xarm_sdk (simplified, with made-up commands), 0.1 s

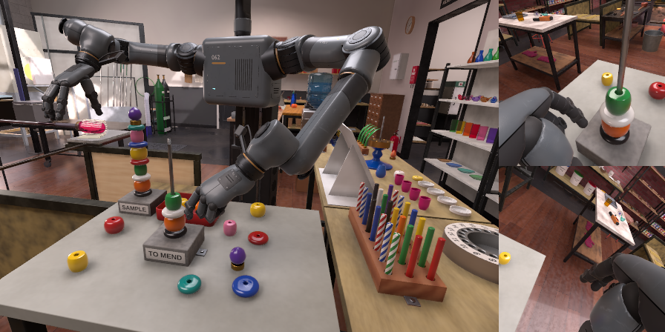R 552 -249 308, 0 0 -100, 100 0 0, 96, tips 17 -13 122, 29 106 123, 6 107 125, -18 107 121. L 568 185 121, -24 -43 -87, -93 35 8, 41, tips 17 -8 124, 27 -85 125, 6 -44 70, -13 -40 64. Camera 1005 491 401, -86 -40 -31, -43 90 3
right.set_servo_cartesian([552.2, -249.1, 307.9, -179.9, -0.1, 90.1])
right.set_gripper_position(850)
right.move_thumb(16.8, -12.7, 121.9)
right.move_index(29.1, 106.0, 123.5)
right.move_middle(5.6, 107.0, 124.6)
right.move_ring(-18.0, 106.8, 121.1)
left.set_servo_cartesian([568.4, 185.1, 121.3, 174.7, -29.1, -108.0])
left.set_gripper_position(362)
left.move_thumb(17.0, -7.6, 123.9)
left.move_index(27.1, -85.4, 125.1)
left.move_middle(5.6, -44.5, 70.4)
left.move_ring(-13.2, -40.1, 63.7)

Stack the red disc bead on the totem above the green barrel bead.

right.set_servo_cartesian([551.9, -249.5, 308.0, -180.0, 0.0, 90.1])
left.set_servo_cartesian([534.5, 220.4, 96.2, 174.9, -29.5, -108.1])
left.set_gripper_position(372)
left.move_thumb(17.1, -6.7, 123.8)
left.move_index(26.9, -86.1, 125.1)
left.move_middle(5.6, -43.6, 73.9)
left.move_ring(-13.2, -40.1, 66.7)
